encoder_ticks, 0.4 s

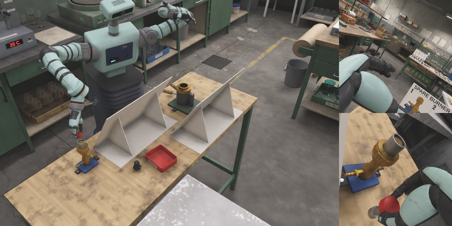R joints 124 76 -123 75 -115 70 -125, 645 -474 109, 0 0 -100, 67 -74 0, 15, tips 13 19 105, 13 56 105, 5 38 53. L joints 20 101 50 142 -151 106 -64, 421 295 391, 88 -43 -20, -45 -89 -6, 81, tips 13 10 103, 18 -89 104, 3 -89 105. Torso joints 163. Base. Camera 1689 -683 1000, -65 44 -62, 57 82 0
3455,2917,651,2899,739,2842,624,15,13,19,105,13,56,105,5,38,53,2279,3194,2612,3668,325,3251,1316,81,13,10,103,18,-89,104,3,-89,105,163,0,0,2048

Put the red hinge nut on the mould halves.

3574,2903,635,2974,670,3065,689,0,14,36,101,15,40,101,5,38,53,2279,3194,2613,3668,326,3251,1315,81,13,10,103,18,-89,104,3,-89,105,163,0,0,2048
